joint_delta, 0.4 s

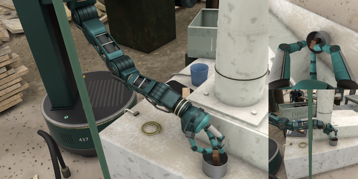R joints 57 57 43 33 -32 152, 541 -588 384, 47 -30 -83, -59 59 -54, 29, tips 0 -30 152, 9 5 145, -26 15 152. Torso joints 48. Camera 377 -1178 1033, -8 83 -55, 99 2 -12

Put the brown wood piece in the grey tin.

R500502495502502497513t500500500i519511506m500500500
